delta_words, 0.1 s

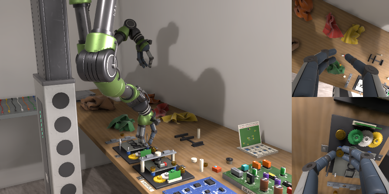R -4 488 1222, -1 100 0, -72 -1 -69, 13, tips 0 -19 145, 12 12 147, -12 11 147. L 4 189 1677, 22 96 17, 70 -3 -71, 20, tips 0 20 146, 12 -18 147, -12 -18 147. Base. Camera 1330, 0 22 98, 100 2 0

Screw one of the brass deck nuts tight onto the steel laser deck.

R right 2 up 1 cw 23 close 13t500508498i500497498m500493498 L right 1 tipaway 0 close 1t500500500i500500500m500500500 B500500500
